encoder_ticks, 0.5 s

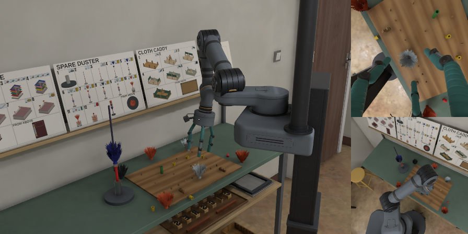R joints -14 69 57 128 -80 -13 131, 406 -138 153, 12 16 -98, 98 -17 9, 99. Torso joints 994. Base. Camera -136 1270 888, 40 -85 -35, -91 -41 -4
1890,2828,2698,3501,1136,1905,3535,99,994,0,0,2048

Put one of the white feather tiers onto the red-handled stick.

2024,2811,2761,3509,1117,1816,3403,99,982,0,0,2048
